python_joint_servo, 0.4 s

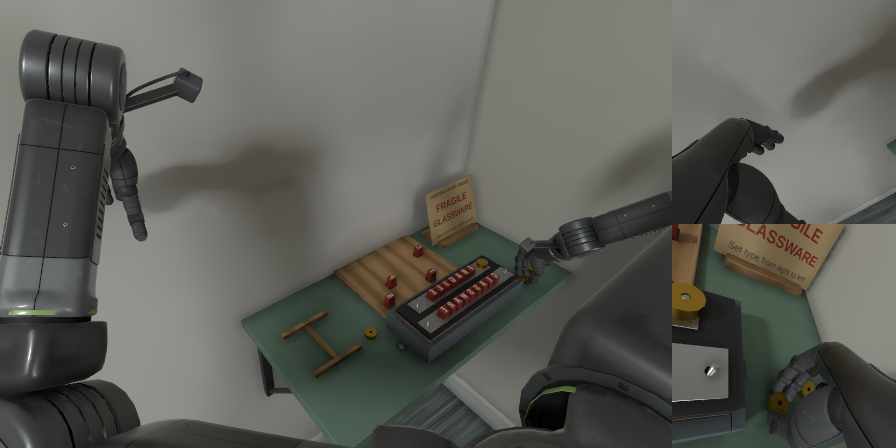R joints 37 85 -81 104 19 -41 98, 351 -510 14, 0 0 -100, 84 -54 0, 18, tips 15 30 124, 24 64 125, 6 63 125, -10 40 64, -21 39 58. L joints 75 39 -34 91 51 -104 27, 555 286 414, 0 0 -100, -100 0 0, 96, tips 15 12 123, 21 -106 124, 4 -106 125, -13 -107 122, -28 -104 102. Torso joints 351. Base. Camera 18 349 704, 66 -51 -56, -61 -79 0
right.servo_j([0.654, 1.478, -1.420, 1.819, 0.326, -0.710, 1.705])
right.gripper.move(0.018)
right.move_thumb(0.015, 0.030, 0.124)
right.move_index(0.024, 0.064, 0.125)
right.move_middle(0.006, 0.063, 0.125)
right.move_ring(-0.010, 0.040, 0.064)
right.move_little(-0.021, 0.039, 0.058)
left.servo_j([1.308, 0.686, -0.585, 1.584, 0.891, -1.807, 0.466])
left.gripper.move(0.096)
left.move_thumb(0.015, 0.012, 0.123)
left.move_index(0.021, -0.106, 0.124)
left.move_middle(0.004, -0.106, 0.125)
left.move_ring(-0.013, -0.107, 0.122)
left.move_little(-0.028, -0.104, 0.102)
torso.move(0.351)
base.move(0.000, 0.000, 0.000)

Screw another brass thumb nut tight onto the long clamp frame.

right.servo_j([0.668, 1.507, -1.408, 1.854, 0.363, -0.719, 1.665])
right.gripper.move(0.003)
right.move_thumb(0.016, 0.041, 0.122)
right.move_index(0.022, 0.059, 0.124)
right.move_middle(0.006, 0.058, 0.123)
right.move_ring(-0.010, 0.040, 0.061)
right.move_little(-0.020, 0.040, 0.055)
